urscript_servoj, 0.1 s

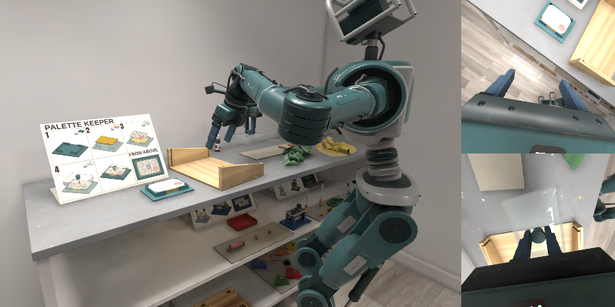R joints 75 49 -69 95 81 -101 -22, 489 -264 173, -1 -1 -100, -91 42 0, 27. L joints 78 67 -66 124 77 -85 43, 449 256 245, 41 -9 -91, -21 -98 0, 90. Torso joints 407. Base. Camera 146 1057 447, 30 -91 -27, -95 -32 0
servoj([1.3059, 0.8536, -1.2071, 1.6589, 1.4059, -1.7602, -0.3799]) # right
rq_move(194) # right
servoj([1.3645, 1.1717, -1.1492, 2.1686, 1.3353, -1.4892, 0.7481]) # left
rq_move(45) # left
set_torso([0.407])
set_base([0.000, 0.000, 0.0000])

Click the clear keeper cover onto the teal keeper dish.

servoj([1.3062, 0.8550, -1.2067, 1.6631, 1.4055, -1.7600, -0.3770]) # right
rq_move(255) # right
servoj([1.3646, 1.1732, -1.1484, 2.1706, 1.3363, -1.4891, 0.7485]) # left
set_base([0.024, 0.030, 0.1143])
